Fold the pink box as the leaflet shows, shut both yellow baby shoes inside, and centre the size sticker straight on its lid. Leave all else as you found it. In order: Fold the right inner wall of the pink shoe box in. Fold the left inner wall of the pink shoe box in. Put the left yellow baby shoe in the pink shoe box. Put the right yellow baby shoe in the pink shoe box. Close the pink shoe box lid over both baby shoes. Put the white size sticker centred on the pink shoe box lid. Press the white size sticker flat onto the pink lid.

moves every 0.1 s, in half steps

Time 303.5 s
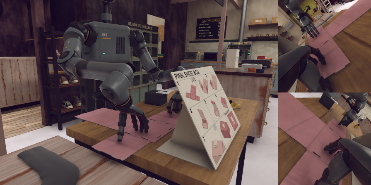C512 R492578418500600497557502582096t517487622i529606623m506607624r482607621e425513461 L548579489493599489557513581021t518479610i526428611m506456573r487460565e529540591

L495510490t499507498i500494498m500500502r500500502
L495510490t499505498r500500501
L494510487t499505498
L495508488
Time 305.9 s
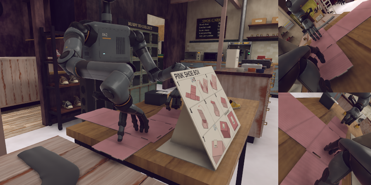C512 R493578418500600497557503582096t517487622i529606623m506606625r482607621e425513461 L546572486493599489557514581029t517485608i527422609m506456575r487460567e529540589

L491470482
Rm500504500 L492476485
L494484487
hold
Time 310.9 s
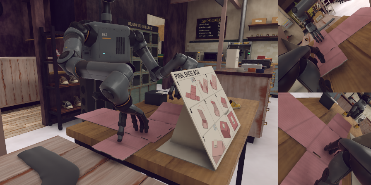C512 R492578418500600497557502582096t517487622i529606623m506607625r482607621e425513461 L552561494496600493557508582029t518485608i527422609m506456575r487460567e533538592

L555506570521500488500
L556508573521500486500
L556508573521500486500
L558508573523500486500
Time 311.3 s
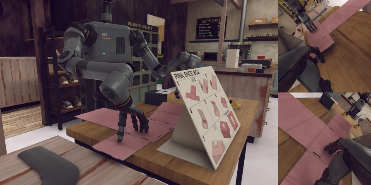C512 R492578418500600497557502582096t517487622i529606623m506607625r482607621e425513461 L562562508505600506557492582029t518485608i527422609m506456575r487460567e538535600

L551506565521500488500
L528504536
L510504509505502497500
hold
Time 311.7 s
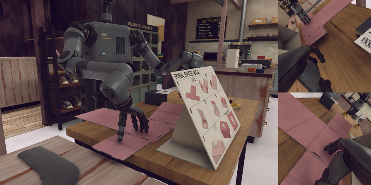C512 R493578418500600497557502582096t517487622i529606623m506607625r482607621e425513461 L571563520512598517556479580029t518485608i527422609m506456575r487460567e540532605

hold
hold
hold
Lt507496502i500495502m500500502
Lt530480504i502477506m500496520r500501510
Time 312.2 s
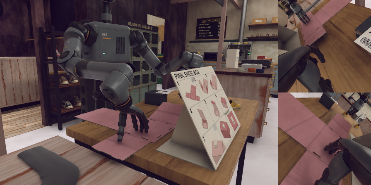C512 R492578418500600497557502582096t517487622i529606623m506607625r482607621e425513461 L571563520512598517556479580029t522484609i527419611m506456577r487460567e540532604

Lt547458495i504456501m500461548r499485539
Lt545439479i505448489m500409536r496439551
Lt517433465i504463485m500401508r491399521
Lt495450470i502479485m500432483r492410491
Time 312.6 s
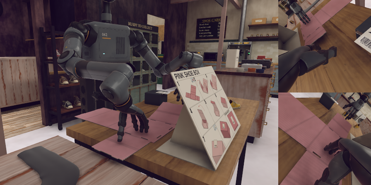C512 R492578418500600497557502582096t517487622i529606623m506607625r482607621e425513461 L570563520512598517556479580035t574416586i532364603m506364616r481383617e540532604

Li501491492r495451476
Lt488488494m500490491
R502516501 Lt494495497i500498498m500494493
R503502503 L500516494497500501500t496497498
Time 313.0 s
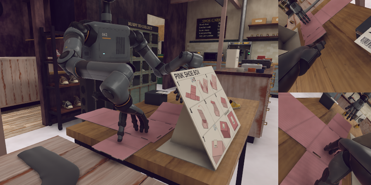C512 R493578418500600497557502582096t517487622i529606623m506607625r482607621e425513461 L571563519512598517556479580028t559398574i533358597m506348603r478356598e540532604

R504482508 L499536491495500503500
R516468522 L494548492494498504500m500499499
R528464543m500500499 L492548493494500504500
R540474565499500502500 L492542491492500504500
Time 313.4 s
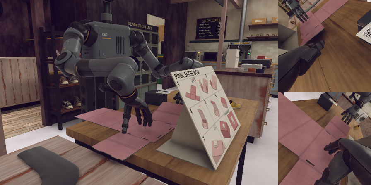C512 R497572425498600496557505582096t517487622i529606623m506607625r482607621e422514461 L569573517509599513556484581027t558397574i533358596m506347601r478356597e538534605

R551482577502500501500 L492534487490500505500
R557486584 L490524484492500506500
R558488586 L488518484492500506500
R558494586503500499500 L488514484490500505500
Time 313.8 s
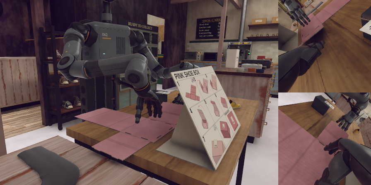C512 R510569443498600497557504582096t517487622i529606623m506607624r482607621e423519465 L567578514504600507557492582027t558397574i533358596m506347601r478356597e535536604

R558498586 L488514486490500505500
R553506578 L488514484492500506500
R546516567 L490516484492500506500
R531528546 L491510489
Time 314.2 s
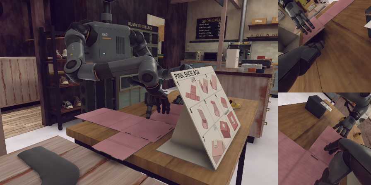C512 R521571458498600497557503582096t517487622i529606623m506607624r482607621e428522469 L565581510500600500557500582027t558397574i533358596m506347601r478356597e533537603

R516536522 L495504496
R504536506501500498500
R499530502
R498526499
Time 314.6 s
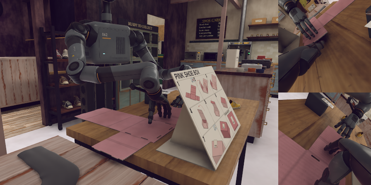C512 R522577460499600498557502582096t517487622i529606623m506608624r482607621e430524471 L564581510501600500557499582027t558397574i533358596m506348602r478356597e533538603

R498526499
R498522499m500498501
hold
R498520499
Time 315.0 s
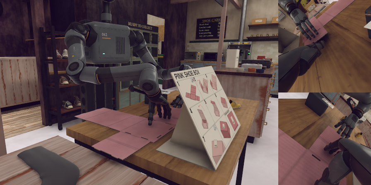C512 R522578460501600499557500582096t517487622i529606623m506608623r482607621e430525472 L564581510501600500557499582027t558397574i533358596m506348602r478356597e533538603

Rm500498502 Lm500498499
hold
L495506488494500504500m500498498
Rm500498503 L486514472489500509500m500499499
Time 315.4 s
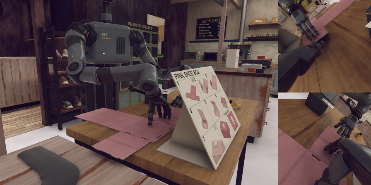C512 R522578460502600500557500582096t517487622i529606623m506607624r482607621e430525472 L563582509499600498557503582027t558397574i533358596m506347602r478356597e533538602

L481518467486500510500m500500499
L479518466484500510500i500500501
L483516469487498508500
L485512474489500507500i500500501m500498497
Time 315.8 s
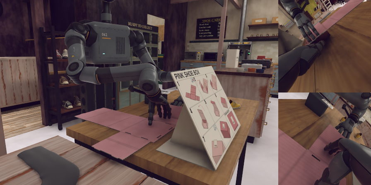C512 R522578460502600500557499582096t517487622i529606623m506607625r482607621e430525472 L558585502492599488556515581026t558397574i533357597m506349604r478356597e530540599

L490510480492500506500i500501500m500497497
L490508480492500506500m500496496
L492506485494500504500i500500499m500496496
Rm500500501 L497502491i500501500m500495494
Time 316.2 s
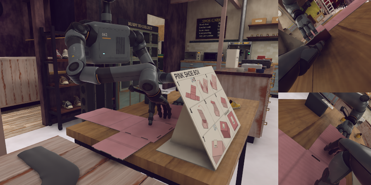C512 R522578460502600500557499582096t517487622i529606623m506606625r482607621e430525472 L556586499488598483555520581024t558397574i533360600m506351606r478356598e528541598

Li500497496m500495494
R497522497 L498500493m500494493
Lm500493491
Rm500500501 Lm500492491
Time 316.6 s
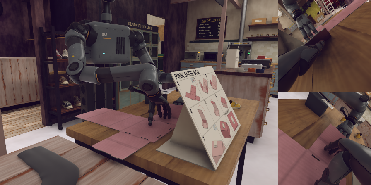C512 R522578460502600500557499582096t517487622i529606623m506607625r482607621e430525472 L556587499488598483555521581024t558397574i533360600m506351605r478356597e528541598

R498514499m500500501 Lm500491490
R498506499493502508500 L501498496i500501500m500491489
R498498499 L503496497m500492490
R496492499494500506500m500501501 L503496499m500492489
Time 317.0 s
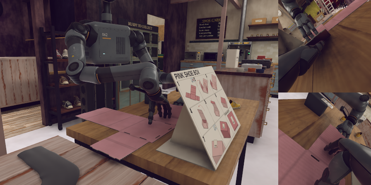C512 R522577460500600498558501582096t517487622i529606623m506606625r482607621e430525471 L557587499488598483555520581025t558397574i533363603m506348603r478356597e528541598

R498488499 L500496500i501495494m500496495
R498484499e501488490 L498498499i501494492m500496495
R503482505m500502500 L496500494m500497495e494504494
R507478511m500501499 L494500492i500497496m500497495e493504489
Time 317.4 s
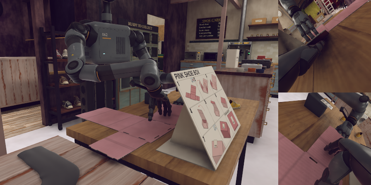C512 R522573460498600497557504582096t517487622i529606623m506607626r482607621e429523470 L556586498488598483556521580028t558397574i533359599m506344598r478356597e528541597

R510482516 L493500489i500501500m500501501
R508494513 L492500491m500502502
R506506508 L496500494i500497496
R501514503 L499500497
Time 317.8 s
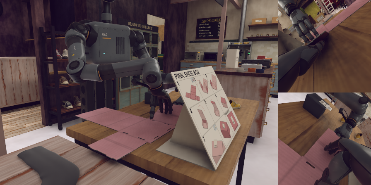C512 R524573463498600497557504582096t517487622i529606623m506607625r482607621e430523470 L555586496488598483556521580025t558397574i533362602m506349604r478356597e527541596

R500518500 Lm500498498
R498520499 Lm500500499
R500518500
R500520500499500502500m500499500 Lm500498497
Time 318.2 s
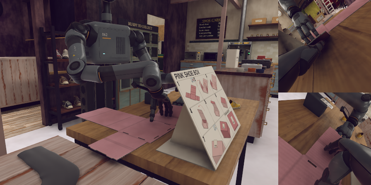C512 R524576463498600497557504582096t517487622i529606623m506608624r482607621e431524471 L555586496488598483556520581024t558397574i533360600m506351606r478357598e527541596

R500520500 Li500501500r500499498
R500522500m500498500 Li500497496r500498497
R500524500 Lm500495493
R497526501m500499501 Lr500499499
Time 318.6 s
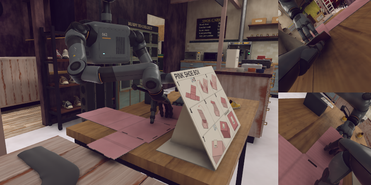C512 R524578463499600498557502582096t517487622i529606623m506607623r482607621e431524472 L555586496489598484555520581024t558397574i533361601m506352607r478357598e527541595

R497524501 Lm500494492r500498498
Rm500500502 Li500501500m500494491
Li500497496m500493490r500499499
Rm500501503 Lm500493489r500499499
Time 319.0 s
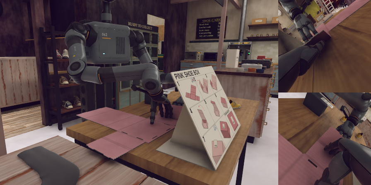C512 R524578463501600498557501582096t517487622i529606623m506606623r482607621e431524472 L555586497489598484555520581023t558397574i533361602m506351607r478356597e527541595

Lm500493488
L497500495m500493488
Rm500502502 L496500492m500492488r500501501
Rm500503501 L497498491i500501500m500490487
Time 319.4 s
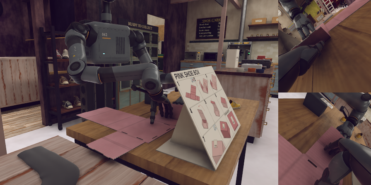C512 R524578463501600499557501582096t517487622i529606623m506605625r482607621e431524472 L555587497489598484555520581024t558397574i533360600m506351602r478355596e527541596

L495498490i500497496m500492491
Rm500504501 Lm500489487
hold
Rm500505501 Lm500492493
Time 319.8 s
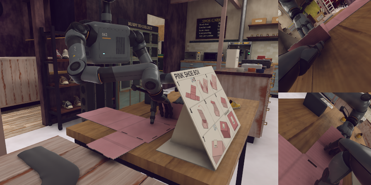C512 R524578463501600499557501582096t517487622i529606623m506605625r482607621e431524472 L555587496489598484555520581025t558397574i533360600m506349601r478356597e527541595

L497498491m500493493
R496524501 Li500501500m500491489
Rm500506500 L495498490m500492491
Li500497496
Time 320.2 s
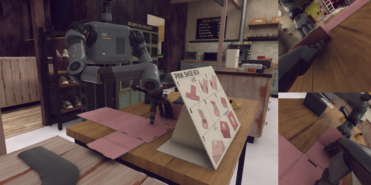C512 R524578463501600499557501582096t517487622i529606623m506606625r482607621e431524472 L555586496489598483555520581024t558397574i533363603m506350603r478356597e527541595

Rm500506500 L500496487500508500500m500491490
L507492483500516500500m500492490
L506490483500514500500m500490489
Rm500506500 L500488485m500489487
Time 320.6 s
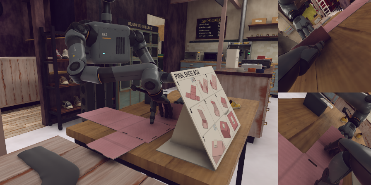C512 R524578462501600499557501582096t517487622i529606623m506607625r482607621e431525472 L556585495488598484561520577024t558397574i533360600m506352606r478356597e530539592

R499522504 L497486489m500488486
Rm500505500 L495482488i500501500m500488486
L495482488i500497496m500486482
Rm500506499 L495480488m500484480
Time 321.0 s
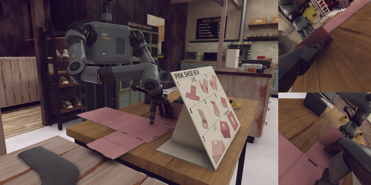C512 R524578462501600499557501582096t517487622i529606623m506607625r482607621e431525472 L556584494488598486561518577022t558397574i533361602m506355610r478356597e530539592

L497482491495502503500m500483478
L497488491m500482477
Lm500484478
Rm500505500 Li500501500
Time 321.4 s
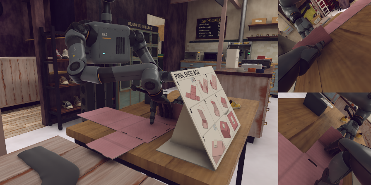C512 R524578462501600499557501582096t517487622i529606623m506607624r482607621e431524472 L556583495488598485561519577024t558397574i533360600m506351606r478356597e531539592

Li500497496m500486480
L503488499501502498500
L514480515506502494500m500485479
L527474532514500490500m500486478
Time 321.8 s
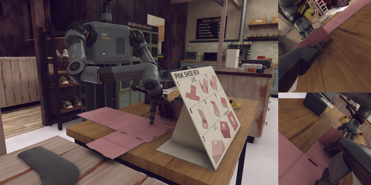C512 R524578462501600499558501582096t517487622i529606623m506608624r482607621e431525472 L558580497492599489562514577029t558397574i533360600m506341593r478356597e532538593

L538470546517500487500i500501500m500490482
R501514504m500504501 L534476538514500490500i500497497
R501500504 L519490519508500496500m500500499
R497490501496500507500 Lm500502502
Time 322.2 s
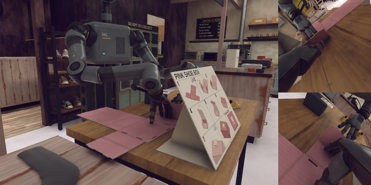C512 R524578463499600498558502582096t517487622i529606623m506611625r482607621e431524472 L564576504498600497563504578032t558397574i533359599m506336585r478356597e535536597

R494478494496502505500m500502500 Li500500499m500503504
R485470482497504501500m500499500 Li500500499m500502503
R475470473500508500500m500497500 Lm500505507
R465478459500510500500m500496500 Li500497496m500506508
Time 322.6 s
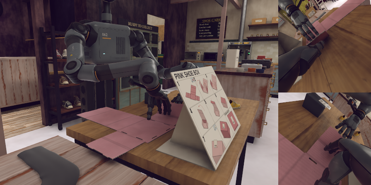C512 R520572458498600497561503579096t517487622i529606623m506610625r482607621e428523470 L564576504498600497563504578028t558397574i533361601m506344597r478356597e536536597

R455486443
R446494432499504502500 Lm500501501
R439500423m500499500 Lm500500499
R435502420 L498500499m500500499
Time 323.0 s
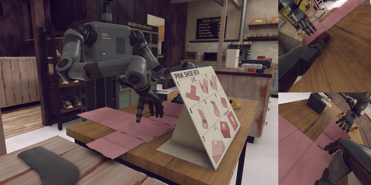C512 R508571443498600497563504577096t517487622i529606623m506608625r482607621e420521466 L564576504498600497563504578025t558397574i533360600m506350605r478356597e535536597

R436504418 Li500501500
R438504419 L500500500i500497496m500499499
R438504419 Lm500499499
R442512427
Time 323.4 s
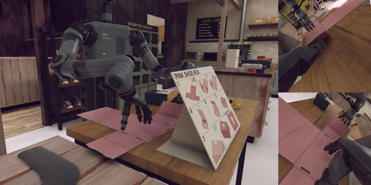C512 R494572426497600497563504577096t517487622i529606623m506607625r482607621e416517463 L564576504498600497563504578024t558397574i533360601m506350606r478356597e535536597

R452526440497500501500 Lm500498498
R469526460
R487514483 Li500501500m500498498
Li500497496m500499498
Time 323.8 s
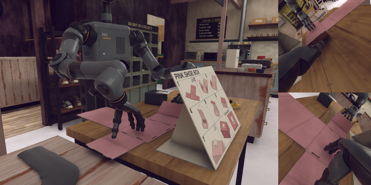C512 R488576419497600496563505577096t517487622i529606623m506607625r482607621e417515462 L564576504498600497563504578025t558397574i533362602m506349604r478356597e536536597

Lm500499498
hold
R500500500 Lm500499499
Lm500499499
L499500502i500501500
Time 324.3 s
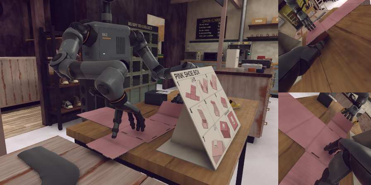C512 R488576419497600496563505577096t517487622i529606623m506607625r482607621e417515462 L564576504498600497563504578025t558397574i533360600m506350605r478356597e536536597

L499498504i500497496m500498498
Lm500497496
Lm500499498
hold
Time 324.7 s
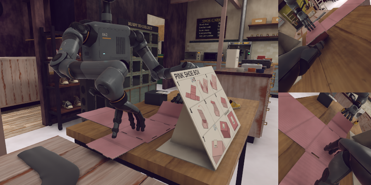C512 R488576419497600496563505577096t517487622i529606623m506607625r482607621e417515462 L563576504498600497563504578025t558397574i533360600m506349605r478356597e535536597

R500502500 L496506494497500501500i500501500m500499499
R500508500 L478530478489502507500m500499499
R497516501 L462552462484502512500
R497518501 L462546461486500510500i501495494m500497496
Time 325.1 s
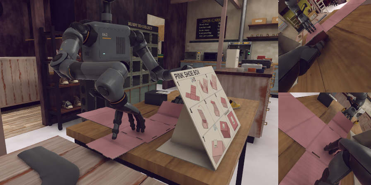C512 R488577419497600496563505577096t517487622i529606623m506607625r482607621e417516462 L560580501494600492563510577024t558397574i533363603m506350605r478356597e532538595

R497518501 L467526464492500506500m500499498
R497518501 L474506469497500501500m500498497
L480490470503500497500
R498516499 L486472477509500492500m500498497
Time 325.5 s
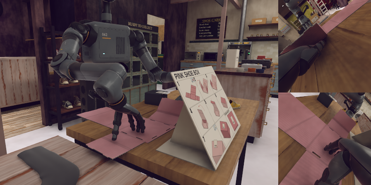C512 R488578419499600497563503577096t517487622i529606623m506607624r482607621e417516462 L553584493491599488563515576025t558397574i533360600m506349603r478356597e530539591

L490460484514500490500
L492454487514500490500i500501500m500498497
L492454487514500490500i500497496
L488456484514500490500m500497498
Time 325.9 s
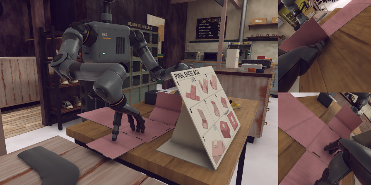C512 R488578419499600497563503578096t517487622i529606623m506607624r482607621e417516462 L551575491499600498563502578024t558397574i533362602m506349602r478356597e533537588

L486458479514500490500
Rm500500502 L481462473508502494500
L481468473503502497500i500501500
L488476484i500497496m500497496
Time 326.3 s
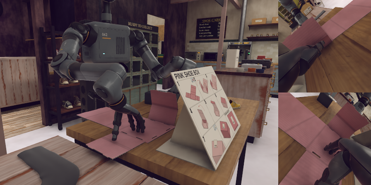C512 R488578419499600497563503578096t517487622i529606623m506607624r482607621e417516462 L547567486505600505563493577025t558397574i533361601m506348604r478356597e535534583

L503482499
L526486525499500502500m500497496
L542484547m500496495e507502532
L547472555
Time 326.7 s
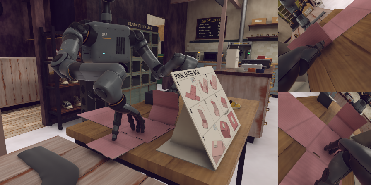C512 R488578419499600497563503578096t517487622i529606623m506607625r482607621e417516462 L551563491505600505563493577026t558397574i533360600m506347602r478356597e536534586

L543454550i500501500m500497495
L528430530i500497496
L515420513
L508448502m500498498
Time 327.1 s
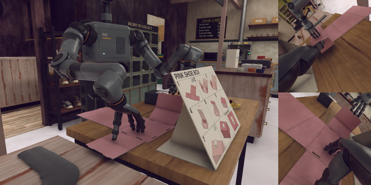C512 R488578419499600497563503578096t517487622i529606623m506607625r482607621e417516462 L558549499505600505563493577026t558397574i533361601m506347601r478356597e541532589

Rm500501500
L501500498i500501500
Lm500501500
Lm500501501
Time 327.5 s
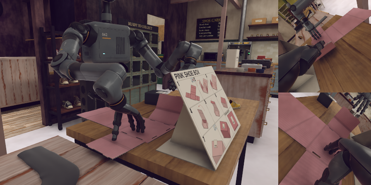C512 R488578419499600497563503578096t517487622i529606623m506607624r482607621e417516462 L558547499505600505563493577026t558397574i533362603m506345599r478356597e541531588

Rm500501501 Li501495494m500502502
hold
L503502497
L504504495
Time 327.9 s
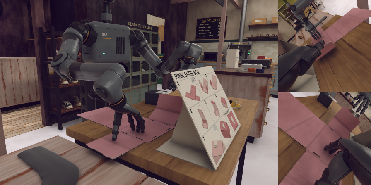C512 R488578419499600497563503578096t517487622i529606623m506607624r482607621e417516462 L558547499505600505563493577026t558397574i533360601m506347601r478356597e541531588

hold
Li500501500
Li500497496
hold
Lt504503501i500497497m500501501
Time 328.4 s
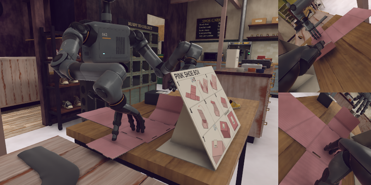C512 R488578419499600497563503578096t517487622i529606623m506607624r482607621e417516462 L558547499505600505563493577026t558397574i533360601m506347601r478356597e541531588

Lt519521513i499507507m500508508r500502503
Rm500501502 Lt521550531i498521517m500520516r501511511
Lt498578545i497530521m500532518r502519516
Lt454591538i497523514m500534514r503527518
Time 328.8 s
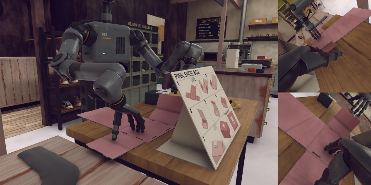C512 R488578419499600497563503578096t517487622i529606623m506607625r482607621e417516462 L558547499505600505563493577060t574455611i530383619m506373619r480370610e541531588

Rm500501501 Lt444567521i498515507m500525508r503525513
Lt456537505i499507503m500514504r502518508
Rm500501500 Lt482519497
Lt490506498i500501500r500504501
